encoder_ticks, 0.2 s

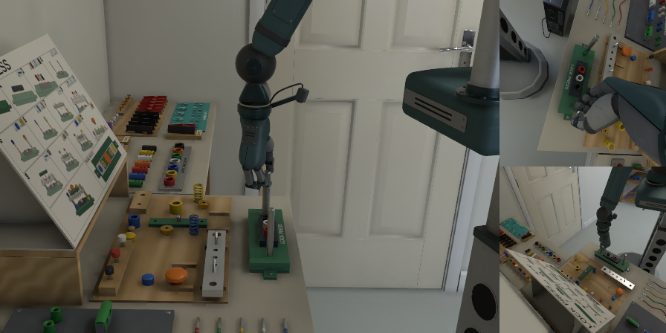R joints -68 50 103 28 -69, 257 410 107, 44 -41 -80, -58 55 -60, 16, tips 15 31 124, 24 61 125, 5 63 126. Torso joints 770. Base. Camera -768 759 558, 89 -27 -37, -28 -96 3
1279,2615,3216,2362,1261,16,15,31,124,24,61,125,5,63,126,770,0,0,2048

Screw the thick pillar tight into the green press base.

1301,2626,3189,2378,1563,1,15,48,118,22,53,123,5,53,122,771,0,0,2048
